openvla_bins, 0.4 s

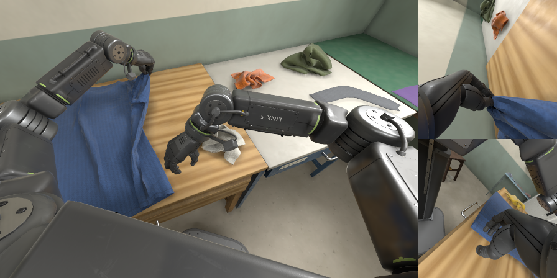R -65 75 443, -1 58 82, -89 37 -27, 30, tips 13 18 104, 18 60 105, 3 61 105, -11 61 103, -23 62 92. L -251 -272 659, -26 21 94, -74 58 -33, 0, tips 12 -35 105, 18 -44 106, 3 -39 106, -11 -38 102, -23 -40 92. Base. Head 14 54. Camera 639, 0 -58 -82

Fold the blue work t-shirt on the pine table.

153 120 136 128 128 128 97 128 128 128 128 128 128 128 128 128 128 128 128 128 128 128 164 130 154 128 128 128 0 128 128 128 128 128 128 128 128 128 128 128 128 128 128 128 128 128 128 128 128
